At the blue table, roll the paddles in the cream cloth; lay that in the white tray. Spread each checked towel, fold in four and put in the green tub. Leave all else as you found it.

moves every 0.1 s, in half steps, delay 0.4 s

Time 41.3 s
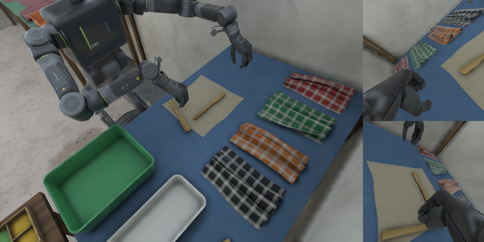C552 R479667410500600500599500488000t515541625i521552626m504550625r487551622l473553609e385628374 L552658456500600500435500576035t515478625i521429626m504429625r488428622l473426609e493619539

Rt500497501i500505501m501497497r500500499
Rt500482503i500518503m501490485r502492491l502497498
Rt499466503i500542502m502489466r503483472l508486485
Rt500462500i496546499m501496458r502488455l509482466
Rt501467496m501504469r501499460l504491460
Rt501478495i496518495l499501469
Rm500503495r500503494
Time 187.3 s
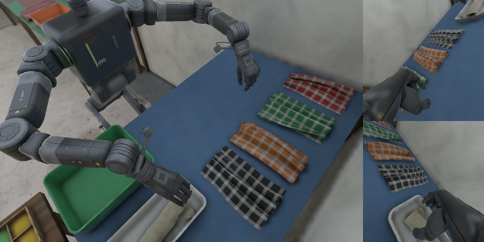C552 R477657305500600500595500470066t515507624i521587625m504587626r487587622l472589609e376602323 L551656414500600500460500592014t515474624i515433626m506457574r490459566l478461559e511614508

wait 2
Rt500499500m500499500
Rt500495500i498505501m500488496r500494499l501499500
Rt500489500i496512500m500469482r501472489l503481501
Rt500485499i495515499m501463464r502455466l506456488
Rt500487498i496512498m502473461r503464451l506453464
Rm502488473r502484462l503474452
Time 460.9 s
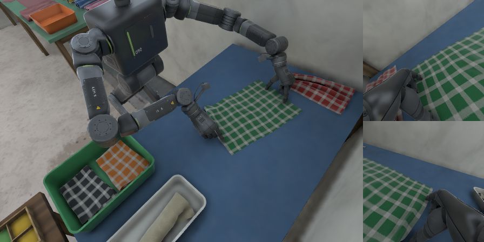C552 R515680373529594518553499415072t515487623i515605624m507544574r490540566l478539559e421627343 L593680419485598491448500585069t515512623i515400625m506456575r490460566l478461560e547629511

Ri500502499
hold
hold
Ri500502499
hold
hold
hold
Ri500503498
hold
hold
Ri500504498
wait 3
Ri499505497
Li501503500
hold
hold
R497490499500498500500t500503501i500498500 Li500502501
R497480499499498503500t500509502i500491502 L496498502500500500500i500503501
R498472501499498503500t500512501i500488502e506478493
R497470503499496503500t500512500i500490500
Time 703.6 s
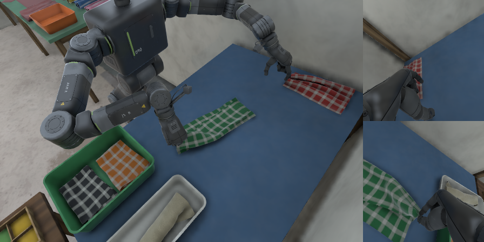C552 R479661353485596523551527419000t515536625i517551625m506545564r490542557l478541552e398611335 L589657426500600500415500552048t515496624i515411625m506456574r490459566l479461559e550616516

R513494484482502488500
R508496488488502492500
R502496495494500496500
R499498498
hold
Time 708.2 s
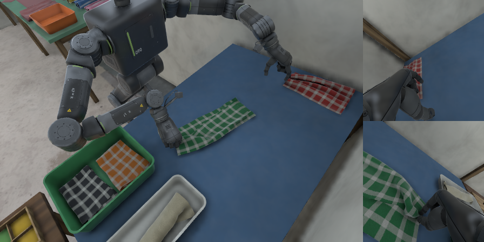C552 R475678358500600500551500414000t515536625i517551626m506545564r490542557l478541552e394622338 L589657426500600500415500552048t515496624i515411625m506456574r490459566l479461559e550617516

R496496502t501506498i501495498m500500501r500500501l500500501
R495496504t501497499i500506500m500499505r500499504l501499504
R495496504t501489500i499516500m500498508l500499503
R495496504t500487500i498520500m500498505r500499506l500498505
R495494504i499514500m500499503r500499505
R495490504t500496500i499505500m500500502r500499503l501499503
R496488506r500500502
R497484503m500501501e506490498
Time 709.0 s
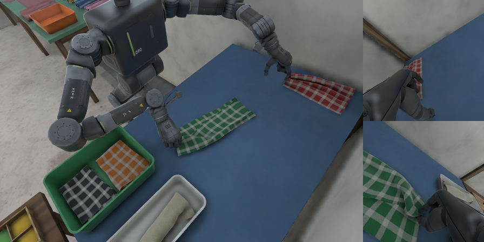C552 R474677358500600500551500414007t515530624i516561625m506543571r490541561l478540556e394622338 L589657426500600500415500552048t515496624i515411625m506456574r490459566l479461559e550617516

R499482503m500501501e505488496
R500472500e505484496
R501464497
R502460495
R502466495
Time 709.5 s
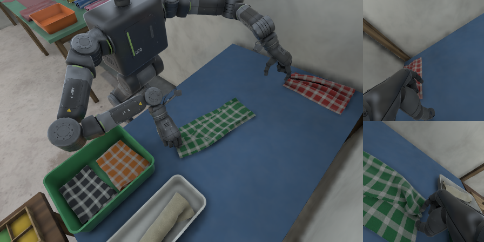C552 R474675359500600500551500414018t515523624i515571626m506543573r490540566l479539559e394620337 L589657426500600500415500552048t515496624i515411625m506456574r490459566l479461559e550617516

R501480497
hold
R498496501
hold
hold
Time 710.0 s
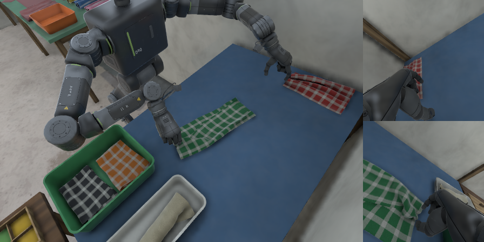C552 R474668358500600500551500414019t515523624i515571626m506543574r490540566l479539559e395617337 L589657426500600500415500552048t515496624i515411625m506456574r490459566l479461559e550616516

hold
R501498497500502500500 L486500486500506500500t500498500i500504500
R506496493 L472502468500512500500t500492500i500509500
R512494486500504500500 L451508444500520500500t500489500i500513500
R517494482 L439510430500526500500t500489500i500513500e505510455
R518496480500504500500 L433514422500530500500t500490500i500507500e505510448
R518496482499504498500 L434514423500528500500t500491500i500505500
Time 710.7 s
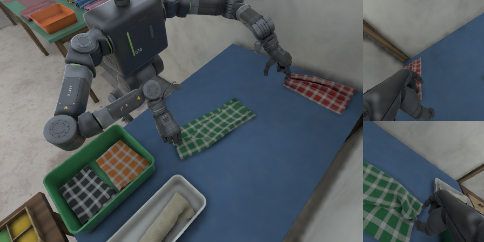C552 R475667358500600500550500414019t515523624i515571626m506543574r490540566l479539559e395617336 L587657424500600500417500555043t515493625i515415625m506456574r490459566l479461559e550617515

R517498482499504498500 L439516430500524500500t501500500i500503500
R515500485500504500500 L442516439500520500500t501497499i501509499m500500497r500500497l500500498
R515502485 L446520442498520501500t500497500i500501500m499500500r500501500l500500501
R518504486500504500500 L448524442497518499500t500495500i500502500m500501500r500501500l500500501
R516506487 L452524446499516498500t499500500i499497500m500500502r500500501
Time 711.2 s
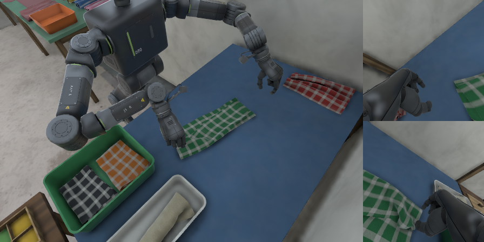C552 R480666353500600500548500412019t515523624i515571626m506543574r490540566l479539559e398617336 L572661406500600501431499572022t515479625i515428625m506456574r490459566l479461559e551620503

R514508488 L457522453500514500500t499500500
R510506492498502501500 L467516466500512500500t500501500
R507502495 L477512477500508500500
L489504489
R500498500499500498500
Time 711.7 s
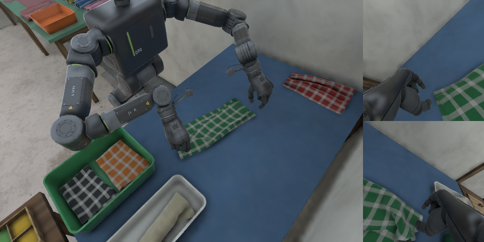C552 R484668349500600500545500411019t515523624i515571626m506543574r490540566l479539559e401618337 L560666393500600500442500581019t515477624i515430625m506456574r490460566l479461560e549625492

hold
hold
hold
hold
R499498503
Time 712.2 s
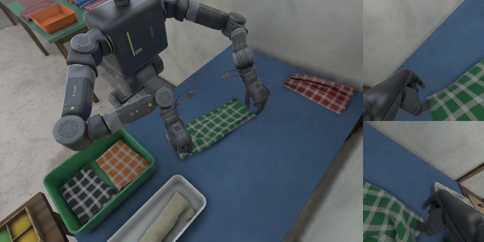C552 R485669348500600500545500411019t515523624i515571626m506543574r490540566l479539559e401618337 L557668390500600500445500583019t515477624i515430625m506456575r490460566l478461560e548626489

hold
R500498504
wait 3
R499496503 L497496503500504500500t500497500i500501500e504492505
R495496504 L498496505500508500500t500495500i500503500
R493494509500498500500 L496494512500514500500
R492494512e497492497 L496496517498518501500i500504500
R489494515500496500500 L493494520498526501500t500498500i500501500m500500499
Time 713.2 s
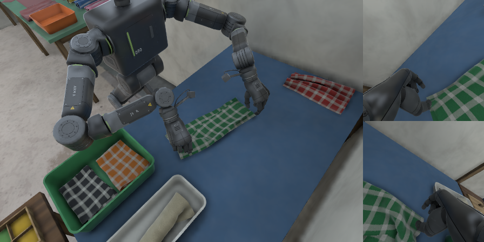C552 R485669349500600500545500411019t515523624i515571626m506543574r490540566l479539559e402618337 L557668390500600500445500584019t515476624i515430625m506456575r490460566l478461560e548626489

R487494516500496500500 L494494522500530500500t501494499i501505499m500500497r500500498l500500498
R484494519500494500500 L493492525500534500500t500499500i500499500m499500500r500500501l501500500
R485492521500494500500 L491490525500538500500t500497499i500503499m500500499r500500499l501500500
R483492522500494500500 L490492528500542500500t499503501i499499501m500500502r500500501l500500501
R483492522500494500500 L490492528500542500500t500499500i500501500m500500501
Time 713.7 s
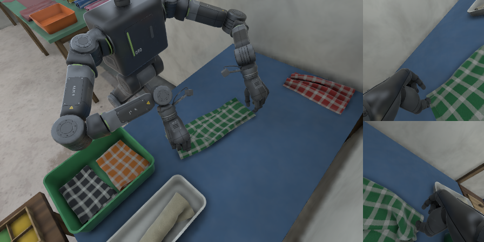C552 R483668351500600500547500412019t515523624i515571626m506543574r490540566l479539559e401617336 L556668393500600500461500592010t515470624i516434625m506456573r490460565l478461559e550624494

R483494522500494500500 L490494528500542500500t500495499i500504499m500500498r500499498l500500498
R483494522500494500500 L490494528500540500500t500502500i499500500m500500501r500500501l501500500
R485496521 L489496526500538500500m500500501r500500501l500500501
R484496519500496500500 L488496524501538502500i500498501
R486500519500494500500 L488498522501538502500
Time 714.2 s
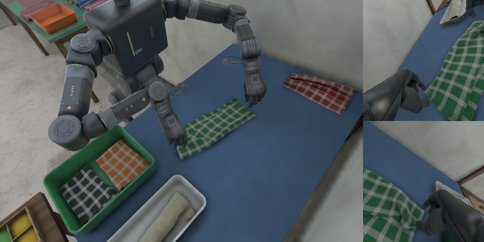C552 R479666356500600500551499414019t515523624i515571626m506543574r490540566l479539559e398617336 L554666400500600500493500600007t515468624i516436625m506456573r490460565l478461559e550622501

R486502519 L488500522500536500500
R486504519501494502500 L488504524500538500500
R484506519500494500500 L487506525500540500500e500498504
R484508519500494500500 L487508525500542500500
R484510519500494500500 L485508526500542500500
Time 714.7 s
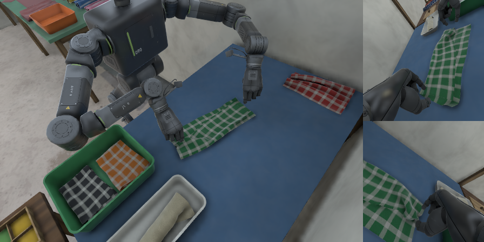C552 R476667362500600500555500416019t515523624i515571626m506543574r490540566l479539559e397618337 L551666406500600500528500596012t515472624i515434625m506457574r490460566l478461560e550621504

R486512519 L484510524500542500500
R486514519500496500500 L486508523500540500500
R488512518500494500500 L487508521500538500500
R487512516e496500500 L487508521500536500500
R488510514500496500500 L488508518500530500500
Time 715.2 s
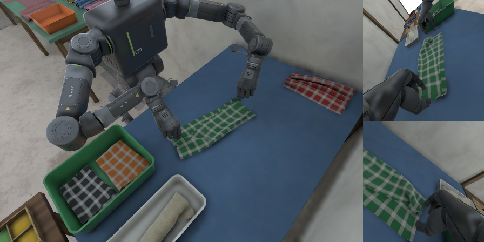C552 R473669366500600500559500419019t515523624i515571626m506543574r490540566l479539559e395619337 L549668411500600500556500583012t515472624i515434625m506457574r490460566l478461560e550622505

R490508513500496500500 L491506515500524500500
R493506509 L494504511500518500500
R496504506 L494502507500512500500
L495500504500506500500
hold
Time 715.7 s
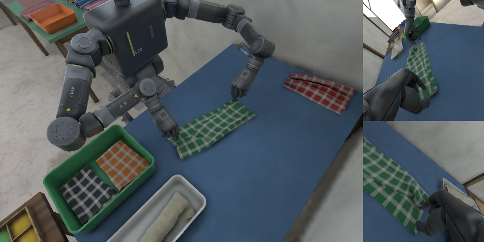C552 R470672369500600500562500421019t515523624i515571626m506543574r490540566l479539559e394620337 L546671415500600500577500564012t515472624i515434625m506457574r490460566l478461560e550623503

hold
hold
R500506500 L496506502
R501514497 L494516502
R501522497 L494524502
R502522495 L494524500
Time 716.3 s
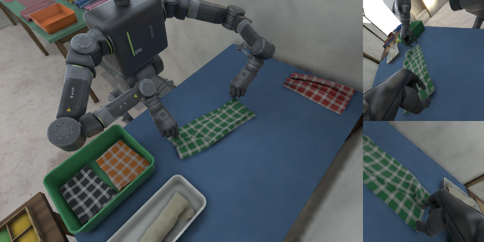C552 R470673370500600500562500422019t515523624i515571626m506543574r490540566l479539559e394621338 L545671416500600500580500559012t515472624i515434625m506457574r490460566l478461560e550624503

R501522497 L496520500
R500516500 L496516502
R498512501 L499512503
R498506501 L498508501
R498502501
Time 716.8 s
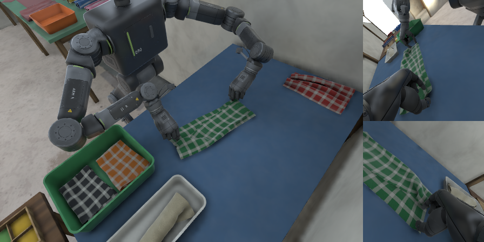C552 R470678369500600500562500422019t515523624i515571626m506543574r490540566l479539559e393623338 L544676416500600500580500560012t515472624i515434625m506457574r490460566l478461560e549626503

R498502501
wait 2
Rt500505500i500494500 Lt500495500i500505500
hold
Rt500505500i500494500 Lt500495500i500505500
Rt500505500i500494500 Lt500496500i501505500
Rt500505500i500494500 Lt500496500i501505500
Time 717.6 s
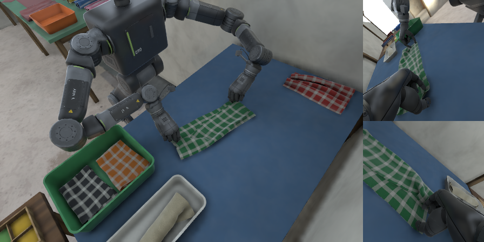C552 R470679369500600500562500422019t515523624i515570626m506543574r490540566l479539559e393624339 L544678416500600500580500560011t515472624i515435625m506457574r490460566l478461560e549627503

Rt500505500i501493500 Lt500496500i501506500
Rt500506500i501493500 Lt500496500i500505500
Rt500506500i501493500 Lt500496500i500506500
Rt500506499i501492499 Lt500496500i501506499
Rt500506499i501492498 Lt500495500i501506498
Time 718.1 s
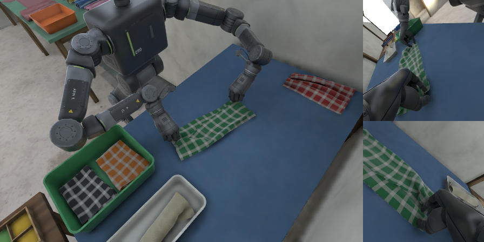C552 R471679369500600500562500422008t515529625i515561626m506543574r490540566l479539559e393624339 L544678416500600500580500560000t515464624i516443626m506457574r490460566l478461560e549627503

Rt500506500i501493498 Lt500493499
Lt500492499
Rt501504499i501496499 Lt500494498l501500499
Rt501510497i502490497m500500498r500500498l500501498 Lt501491496i502510497m500500497r500500497l501500497
Ri502489496m500500497r500500497l501500497
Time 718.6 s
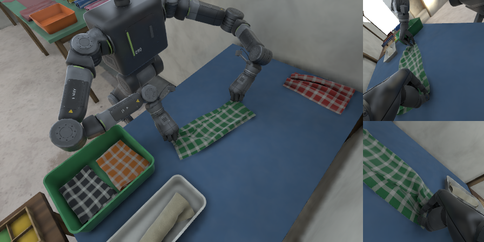C552 R471679369500600500562500422000t515535625i516553626m506543574r490540566l479539559e393624339 L544678416500600500580500560000t515461625i517448626m506457574r490460566l478461560e549627503

Rt501510497m500500497l501500497 Lt501491497m500500497r500500497l500500497
Rm500500497r500500497l500500498 Lm500500497r500500497l500500498
Rm500500497r500500497l500500498 Lm500500497r500500497l500500498
Rm500500497r500500497l500500498 Lm500500497r500500497l501499498
Rm500500497r500500497l500501498 Lm500500497l501499498
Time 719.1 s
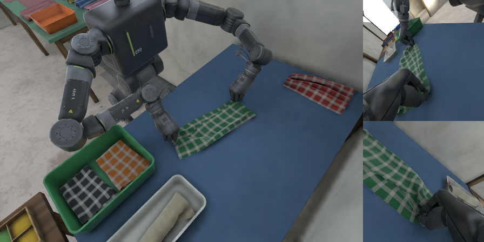C552 R471679369500600500562500422000t515536625i517552626m506543572r490540564l479539557e393623339 L544678416500600500580500560000t515461625i517449625m506456572r490460563l479461557e549627503

Rm500500497 Lm500500497r500499498l500499498
Rr499501498l500501499
Rm500501498l500501499 Lm500499498l500499499
Rr500501499l500501499 Lr499499499
Rr500501499
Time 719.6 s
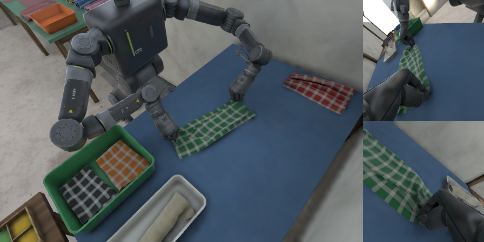C552 R470679369500600500562500422000t515537625i517552626m506544567r490540559l479540554e393624339 L544678416500600500580500560000t515460625i517449626m506456567r490460559l479460554e549627503

Rr500501499 Lr500499499
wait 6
R500496500 L500492500500498500500
R501486497500498500500 L500484500500494500500
R503474497 L500472500500488500500e506482510
R504462494500496500500 L500464500500484500500
R506456493 L500458500500482500500t500490497
R506458493500496500500 L499458498500482500500
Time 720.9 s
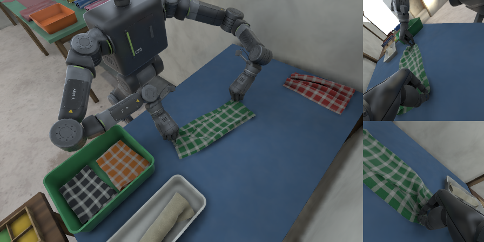C552 R471679369500600500562500422000t515537625i517552626m506544564r490542557l478541552e393623338 L544678416500600500580500560000t515460625i517449626m506455564r490458557l479458552e549626503

R504466494 L499466498500486500500
R500474496 L500476500500490500500
R499484498 L500488500
hold
hold
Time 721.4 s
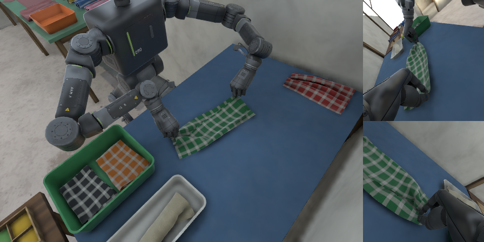C552 R472671367500600500564500424000t515537625i517552626m506544564r490542557l478541552e393619337 L545669416500600500571500570000t516460625i517449626m506455564r490458557l479458552e550622506

hold
hold
hold
R500494500 L500490500500498500500
R503486497500498500500e503486497 L502482499500494500500
R508474492 L504468498500490500500
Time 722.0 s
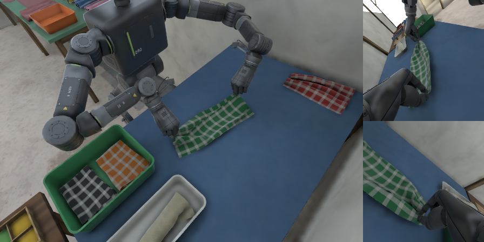C552 R472668366500600500565500424000t515537625i517552626m506544564r490542557l478541552e393618337 L545667416500600500569500572000t516460625i517449626m506455564r490458557l479458552e550622506

R512464488 L505458496500486500500
R515456485499498498500 L508446494500484500500
R518448482 L510440494500480500500
R520444481500496500500 L512434493500478500500
R522442480 L511432491500478500500
R522446480 L513434490500478500500
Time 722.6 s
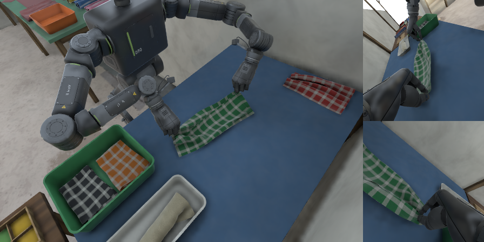C552 R474663365500600500565500424000t515537625i517552626m506544564r490542557l478541552e394614336 L546661415500600500564500577000t516460625i517449626m506455564r490458557l479458552e551619507

R523448477500498500500 L513438490500478500500e507468495
R523448477 L512442488500476500500
R525448477499496498500 L514442488499476498500
R527448476e516472498 L516442487499476498500
R528444473 L520438485500476500500
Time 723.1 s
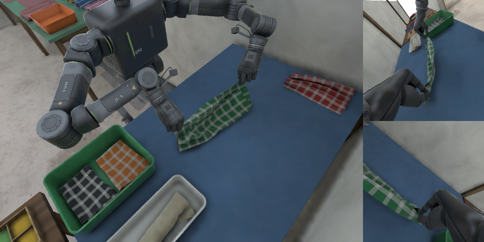C552 R480651359500600500567500426000t515537625i517552626m506544564r490542557l478541552e397608335 L549646412500600500549500587000t516460625i517449626m506455564r490458557l479458552e553612506

R531442470500498500500 L521438483500476500500
R533442469 L523438482500474500500
R535444468500498500500 L522440480499472498500
R536446468499498498500 L522442480500472500500
R536450468499496498500 L524448479500474500500
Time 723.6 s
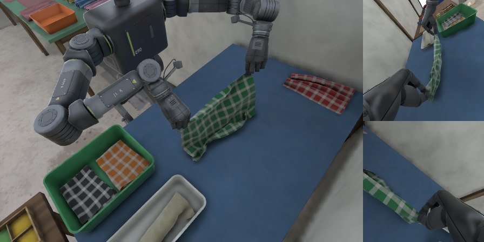C552 R486638353500600500568500427000t515537625i517552626m506544564r490542557l478541552e400602334 L554632409500600500530500595000t516460625i517449626m506455564r490458557l479458552e554606504

R537454465 L526452479500474500500
R537460465498496501500 L526460479499474498500
R539466464 L528464478499474498500e500470478
R543472463500496500500 L531472474500474500500
R547476457e533484506 L533476471500474500500
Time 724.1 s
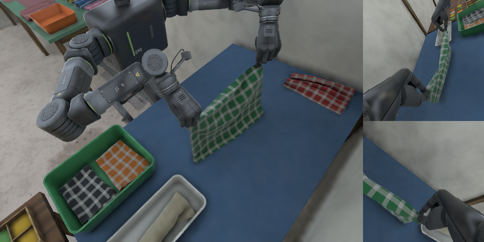C552 R495625345500600500570500429000t515537625i517552626m506544564r490542557l478541552e407597334 L560619404500600500508500600000t516460625i517449626m506455564r490458557l479458552e554599498

R552480453499496498500 L536480466500472500500
R556482451497496499500 L539482464499472498500
R554482452499494498500 L540482466499474498500
R550484458499496498500 L537486469499476498500
R536488468 L529488475499482498500
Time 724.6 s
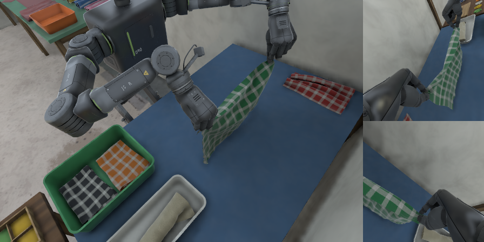C552 R506618335500600500572501431000t515537625i517552626m506544564r490542557l478541552e415593335 L567612397499600500486500599000t516460625i517449626m506455564r490458557l479458552e554593490

R524492479497498499500 L517492484499488498500
R511494489 L508494492
L502496499500496500500
L498496501
hold
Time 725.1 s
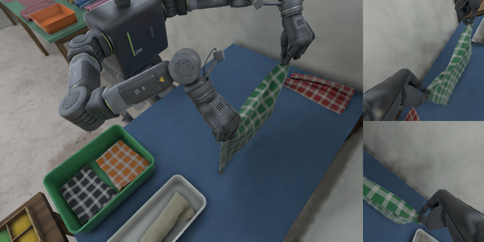C552 R518615324500600500574500433000t515537625i517552626m506544564r490542557l478541552e425592338 L576609389500600500467500594000t516460625i517449626m506455564r490458557l479458552e553590482

hold
hold
R498498501
hold
hold
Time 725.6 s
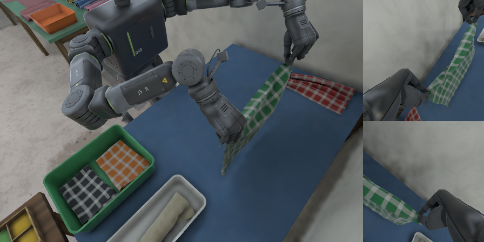C552 R519615323500600499575499434000t515537625i517552626m506544564r490542557l478541552e425592338 L577608388500600500465500594000t516460625i517449626m506455564r490458557l479458552e552590481

hold
hold
hold
hold
hold
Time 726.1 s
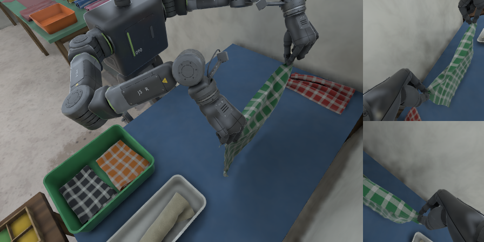C552 R519615323500600499575499434000t515537625i517552626m506544564r490542557l478541552e425592338 L577608388500600500465500594000t516460625i517449626m506455564r490458557l479458552e552590481

hold
hold
hold
hold
hold
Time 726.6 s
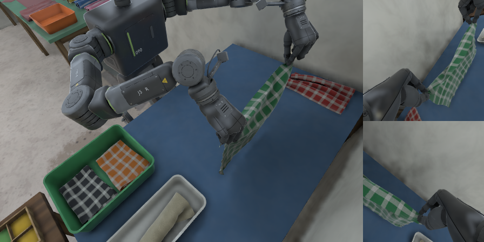C552 R519615323500600499575499434000t515537625i517552626m506544564r490542557l478541552e425592338 L577608388500600500465500594000t516460625i517449626m506455564r490458557l479458552e552590481

hold
hold
hold
hold
hold
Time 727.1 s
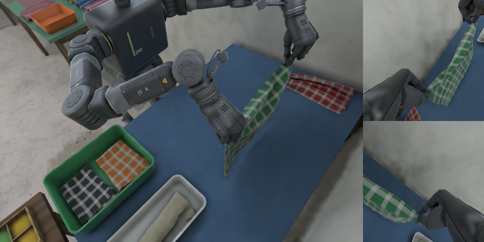C552 R519615323500600499575499434000t515537625i517552626m506544564r490542557l478541552e425592338 L577608388500600500465500594000t516460625i517449626m506455564r490458557l479458552e552590481

hold
hold
hold
hold
hold
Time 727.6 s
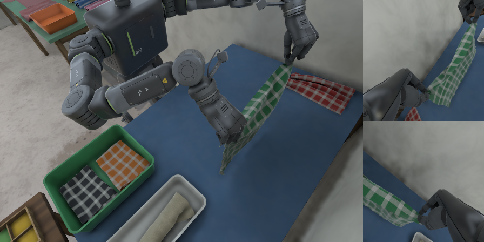C552 R519615323500600499575499434000t515537625i517552626m506544564r490542557l478541552e425592338 L577608388500600500465500594000t516460625i517449626m506455564r490458557l479458552e552590481

hold
hold
hold
hold
hold
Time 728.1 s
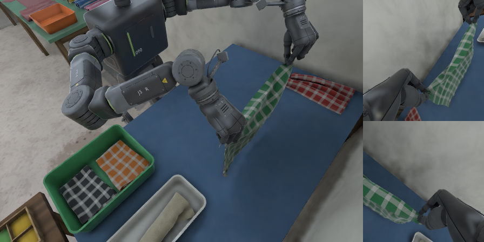C552 R519615323500600499575499434000t515537625i517552626m506544564r490542557l478541552e425592338 L577608388500600500465500594000t516460625i517449626m506455564r490458557l479458552e552590481

hold
hold
hold
hold
hold
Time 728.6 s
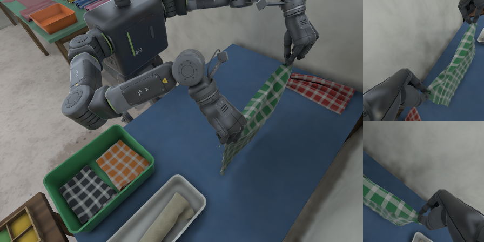C552 R519615323500600499575499434000t515537625i517552626m506544564r490542557l478541552e425592338 L577608388500600500465500594000t516460625i517449626m506455564r490458557l479458552e552590481

hold
hold
hold
R497510503 L495512504499500498500
R495526504 L493528505
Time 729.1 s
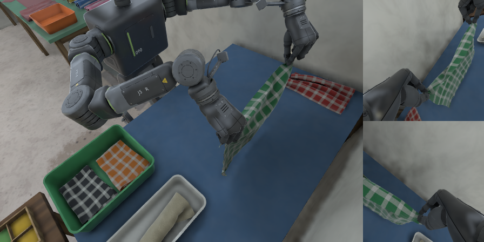C552 R519615323500600499575499434000t515537625i517552626m506544564r490542557l478541552e425592338 L577608388500600500465500594000t516460625i517449626m506455564r490458557l479458552e552590481

R492544506 L490548508497500497500
R489550509 L486556512496500495500
R484554513503500501500e481522495 L480558519496500495500e508532540
R480548519503500503500 L472554522496502495500e505528543
R469548526504500505500 L467552529
R465546532504500505500 L462554533497500497500
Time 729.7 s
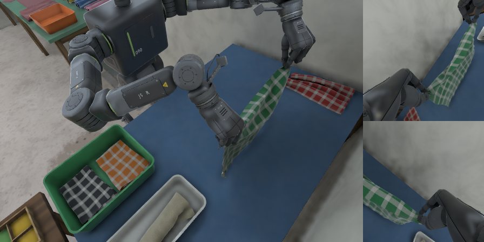C552 R518621324500600499575499434000t515537625i517552626m506544564r490542557l478541552e423596337 L576615389501600498465502594000t516460625i517449626m506455564r490458557l479458552e553595486

R460548534505500507500 L459554536497500497500
R460546534507500506500 L455554538497500497500
R460546534508500508500 L456552540497500497500
R460544534508500508500 L456552540
R458544535506500508500 L456552540498500496500
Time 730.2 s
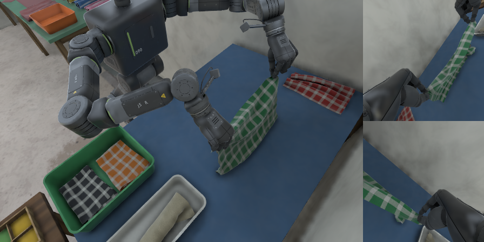C552 R511635330497600503575504434000t515537625i517552626m506544564r490542557l478541552e417601336 L568630396505600495465507594000t516460625i517449626m506455564r490458557l479458552e554602498

R458544535508500508500 L453550539
R458542535508500508500 L454548541499500498500
R457540537508500508500 L454546541497500499500e490514543
R457538537506500508500 L453544543497500497500e489512546
R455538538508500508500e476508499 L451544544
